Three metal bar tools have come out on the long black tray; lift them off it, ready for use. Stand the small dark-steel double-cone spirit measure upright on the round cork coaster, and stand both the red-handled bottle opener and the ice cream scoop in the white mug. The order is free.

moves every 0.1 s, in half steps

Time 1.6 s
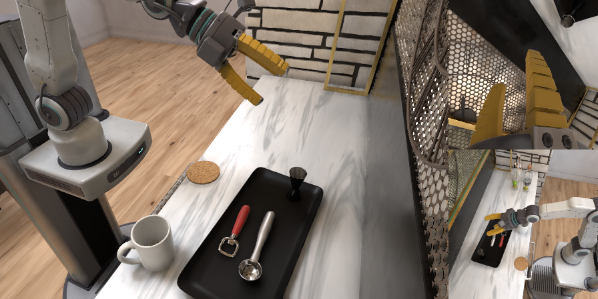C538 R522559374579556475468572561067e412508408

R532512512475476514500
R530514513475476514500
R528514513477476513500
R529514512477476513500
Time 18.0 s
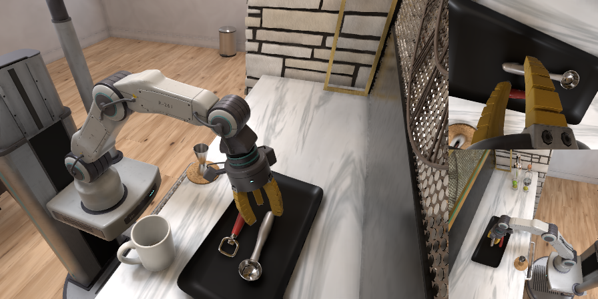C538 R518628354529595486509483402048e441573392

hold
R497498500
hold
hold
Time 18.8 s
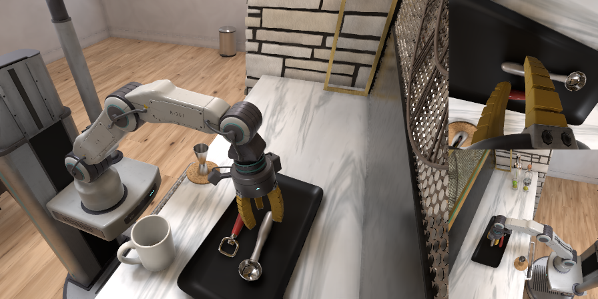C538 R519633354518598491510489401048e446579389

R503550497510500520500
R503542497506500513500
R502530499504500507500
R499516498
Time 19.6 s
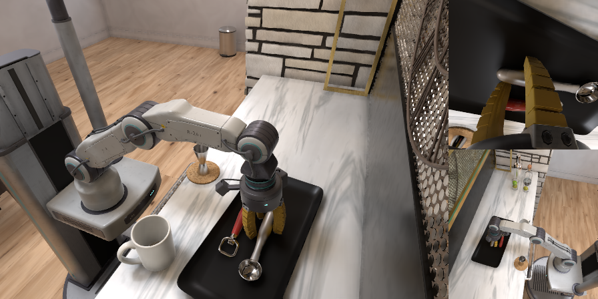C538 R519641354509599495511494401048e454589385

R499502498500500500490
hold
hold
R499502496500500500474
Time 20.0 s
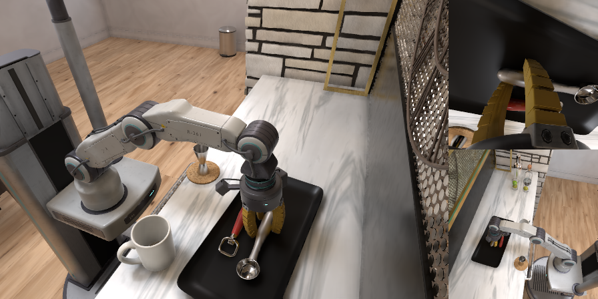C538 R519642354509599496511495401040e454589385

hold
hold
R499502498
hold
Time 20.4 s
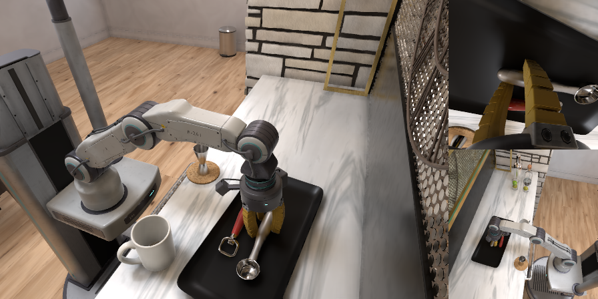C538 R519641354509599495511494401038e454589385

hold
R496480495498508494500
R492454494497518487500
R486430491495526483500
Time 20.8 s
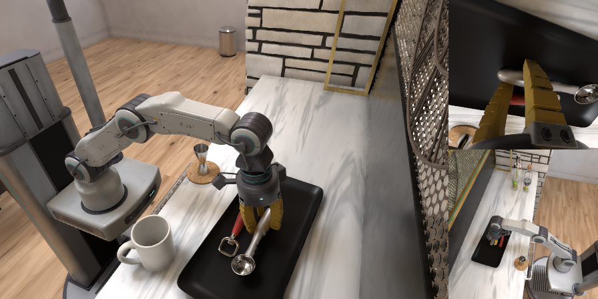C538 R518635353515599493501492400037e451585386

R484422488497530481500
R480422486497532481500
R477426486498530480500
R477428483498530480500
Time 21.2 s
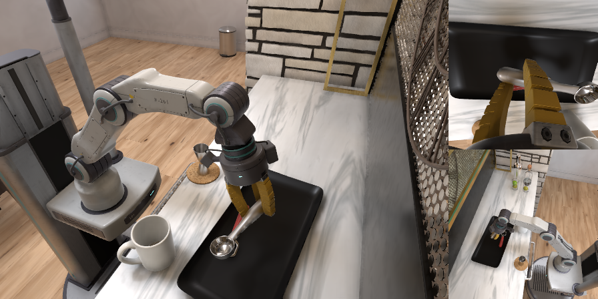C538 R514619351527595486477492403037e441575389

R477432483498532480500
R474436483500532479500
R471438483500530479500
R471442483501530480500
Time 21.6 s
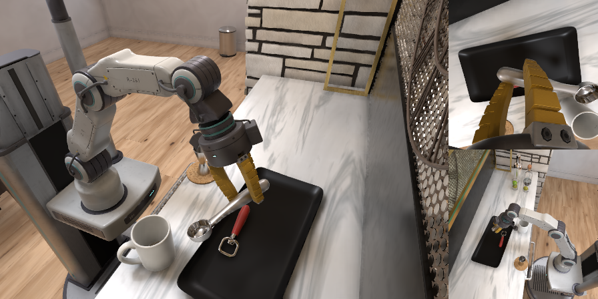C538 R509605347537590478454498411037e431567392

R472446480501530480500
R470450481500530479500
R467452481501530477500
R467456481501528477500
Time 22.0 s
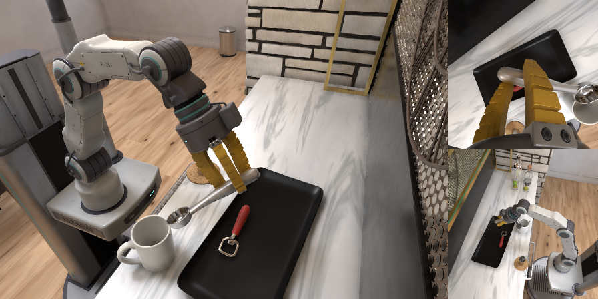C538 R502594344546583470435509424037e422562396

R469458480503528479500
R466462479504528478500
R466466479504528478500
R464468481503528476500
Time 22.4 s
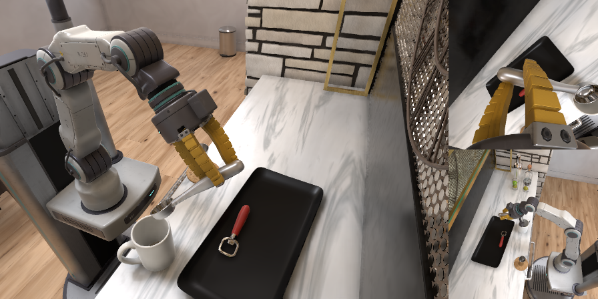C538 R496586340553576462423523440037e413558400

R464470481503528476500
R463474479503528476500
R463478479506528476500
R463482479504526475500
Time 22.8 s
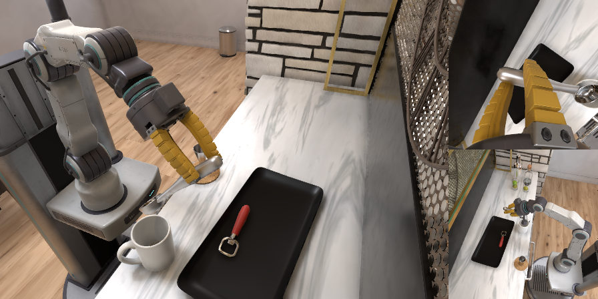C538 R488580337558566453419541458037e404556406

R462486481504526475500
R462490481504526475500
R462494481504526475500
R462500481504524475500
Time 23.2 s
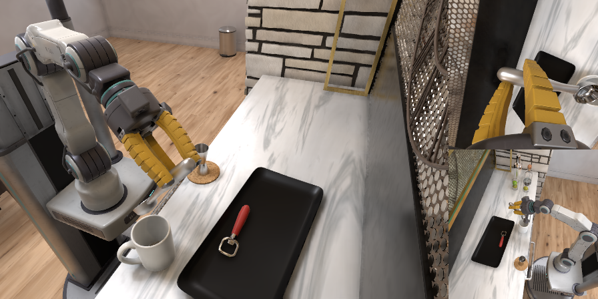C538 R480578333560556443423558475037e396554412

R462504481504524475500
R462510481505524472500
R463518482505524472500
R470526487506520476500
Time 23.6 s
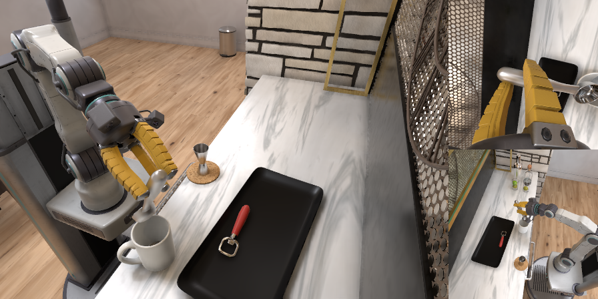C538 R472581330561545435434574490037e390554417

R479530489507514483500
R491520492503508492500
R497508497
hold
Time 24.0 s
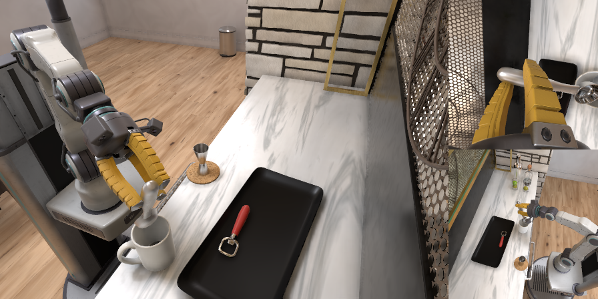C538 R470585329560543433438578494037e389554419

R502500499501500502500
hold
hold
hold
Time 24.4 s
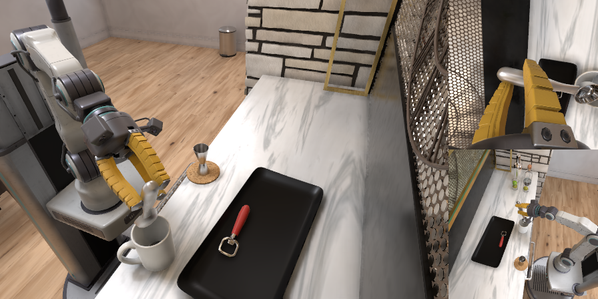C538 R470585329560544433438578495037e389554419

hold
hold
R503502497
hold
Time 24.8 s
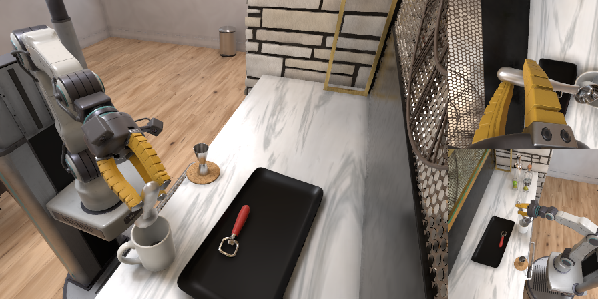C538 R470585329560544433438578495037e389554419

hold
hold
R499520498
R499542498
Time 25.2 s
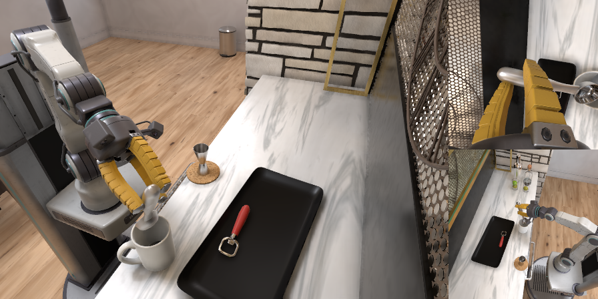C538 R470588329560544433438578495037e389554418

R499554498501500502500
R500558500
R498562501504500502500
R497562503
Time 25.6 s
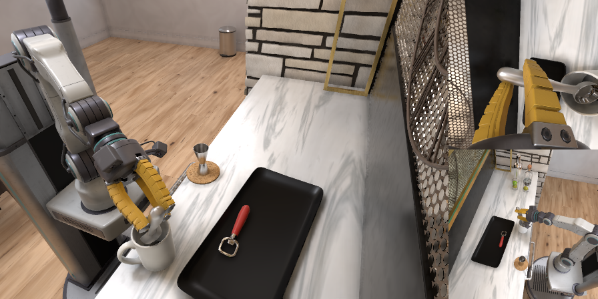C538 R469601329560545434437578496037e390554417

R497554503503500503500
R495546504
R495536504
R497526503501500502500
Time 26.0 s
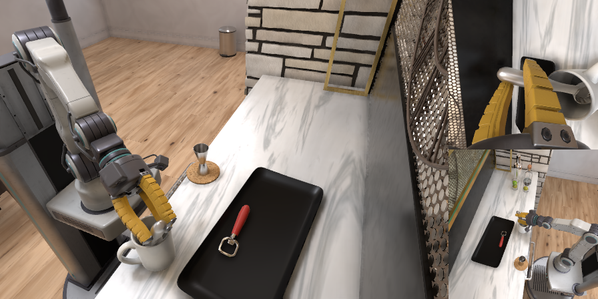C538 R468610330559546434436577497037e392554415

R498514501
hold
hold
hold
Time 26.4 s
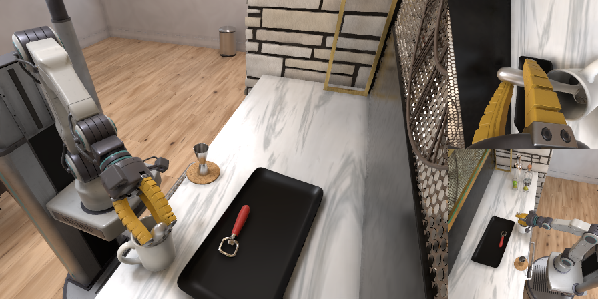C538 R468611330559547434436577497037e392554415

R502500499500500500518
hold
hold
hold
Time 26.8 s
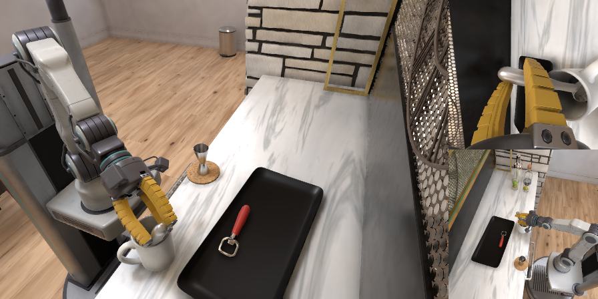C538 R468611330559547434436577497045e392554415

hold
hold
hold
hold
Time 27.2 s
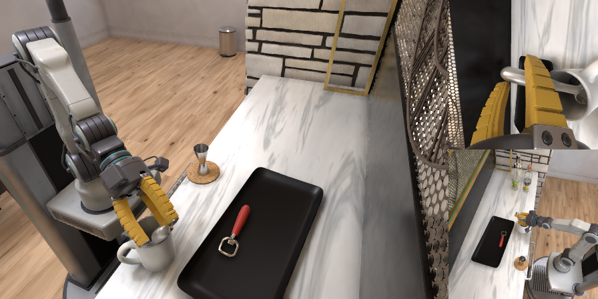C538 R468611330559547434436577497052e392554415

hold
R502482509501494510500
R503462521502488520500
R507456532500482524500
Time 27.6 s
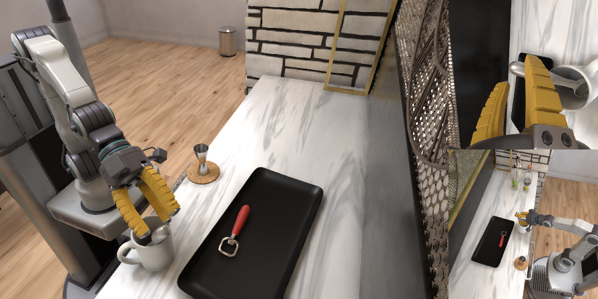C538 R469606333558552438429570493053e390554417

R513464536501478528500
R522476537501476528500
R525484537501474528500
R527490537501474526500
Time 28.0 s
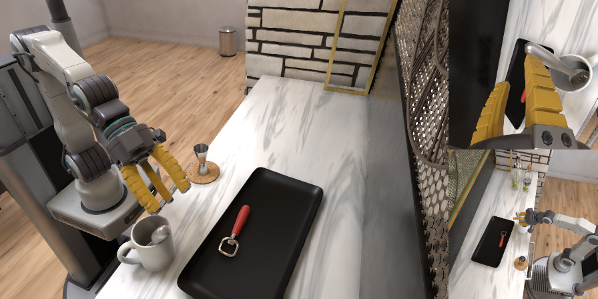C538 R473601342556565449418554479053e390554417

R530496537501472526486
R533502535501472526500
R535506533500472524500
R538512534500470524500
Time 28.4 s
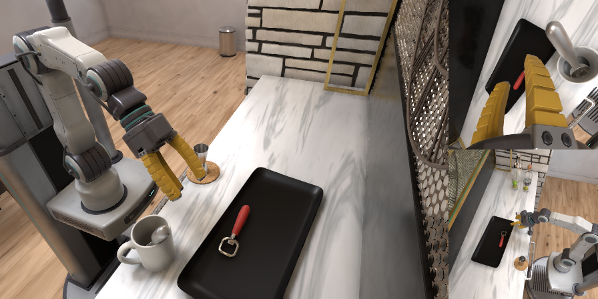C538 R479601349552575460416538461051e394554414

R539514532500470524500
R541520531501470523500
R542524530501472523500
R544528528501470523500
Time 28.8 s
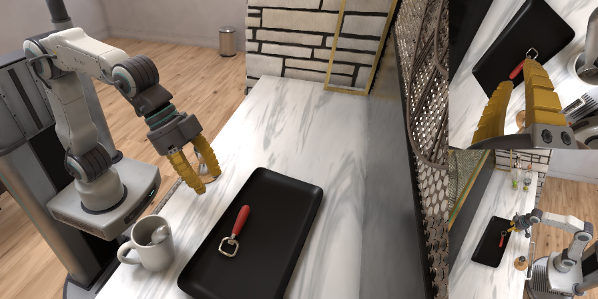C538 R488606356545585472421523443040e403555408

R545530527500470521500
R547534526500470521500
R548538524500470521500
R551544522500470521500
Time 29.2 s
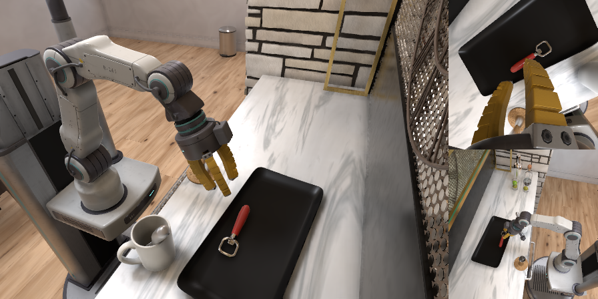C538 R498613361536591482434511426040e415558403

R551548519500470521500
R549552516502470520500
R546550513502472520500
R536544511502478517500
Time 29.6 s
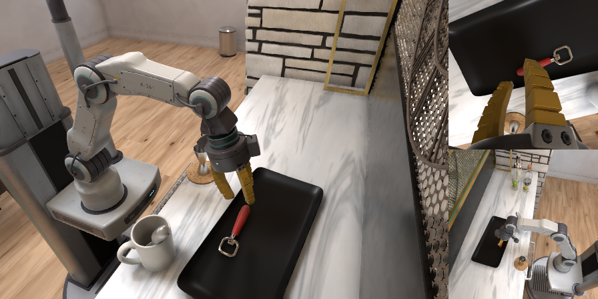C538 R508624364524596489451503413040e431565397

R524536506502484511500
R511520501501490507500
hold
hold
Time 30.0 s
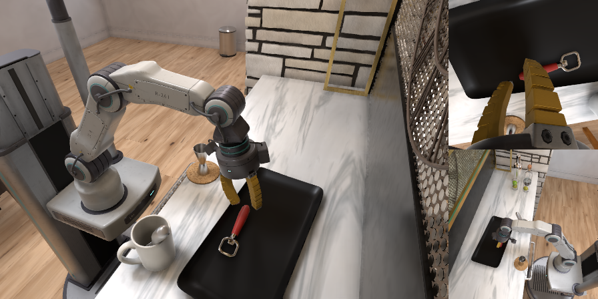C538 R511628364520598491456501410040e437570395

hold
hold
hold
R499498498
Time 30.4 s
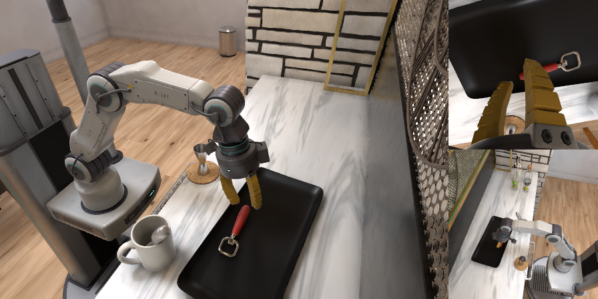C538 R511628364520598491456501410040e437570396

R497498500
hold
hold
hold
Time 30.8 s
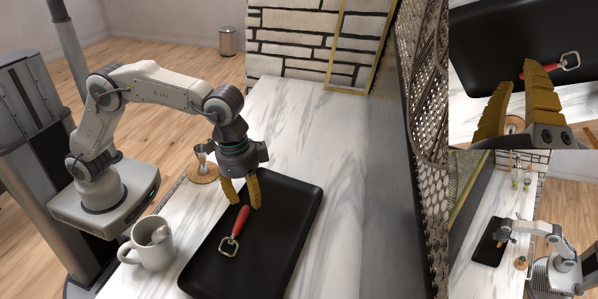C538 R510628365520598491456501410040e437569396

R499518498505500512500
R499538498511500525500
R499552498513500526500
R497552500509500522500
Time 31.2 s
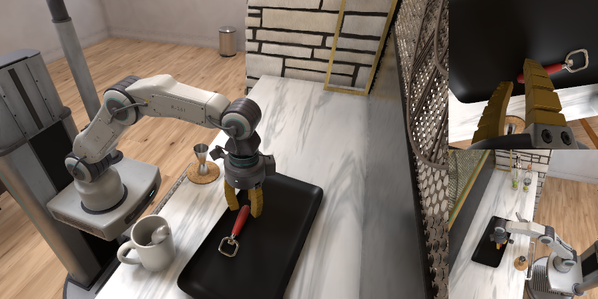C538 R510636365505600498456500410040e445576392

R497542500506500513500
R499530498502500506500
R499514498
hold
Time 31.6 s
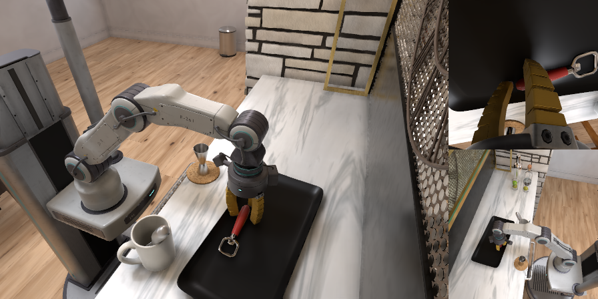C538 R510641365500600500456500410040e449580391

R497506500501500502472
hold
hold
hold
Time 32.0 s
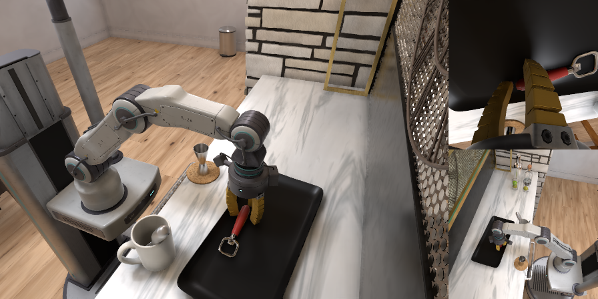C538 R510641365499600500456500410039e449581390

hold
hold
hold
hold
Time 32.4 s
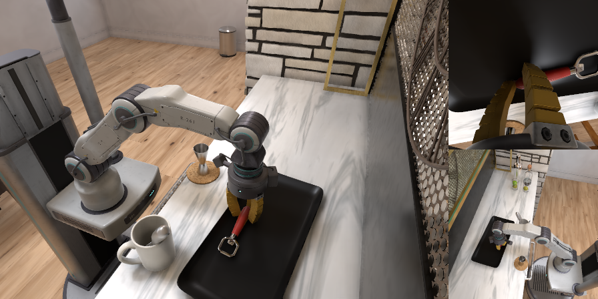C538 R510641365499600500456500410026e449581390

hold
hold
hold
hold
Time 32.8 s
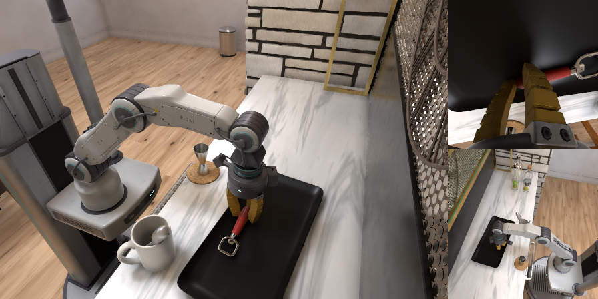C538 R510641365500600500456500410025e449581391

R497478497496510493500
R496452495494520484500
R489430494493526480500
R484424490493528477500
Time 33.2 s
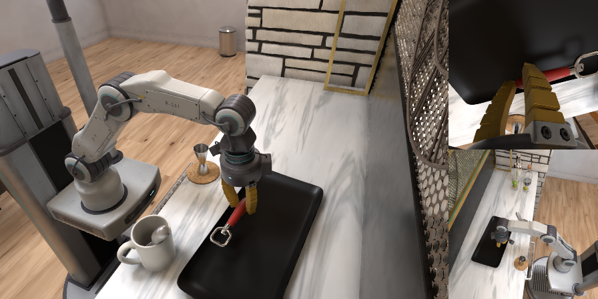C538 R509631364511599495443502418024e443574393

R481424487494530476500
R481428487496530477500
R480432486496530477500
R478434484497530476500
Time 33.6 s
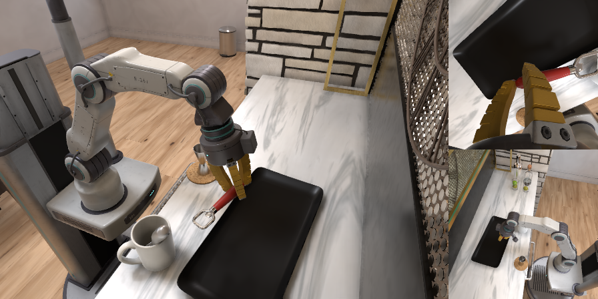C538 R504615361527595487427512433024e430565397

R475436484497530476500
R476440481497528476500
R474444480497528476500
R473448481500528476500
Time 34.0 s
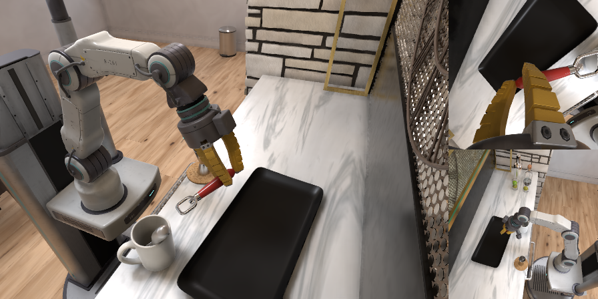C538 R499602358541589478417526450024e418559401

R472452480500528476500
R472454480500528476500
R470456478500528473500
R469460477500528473500
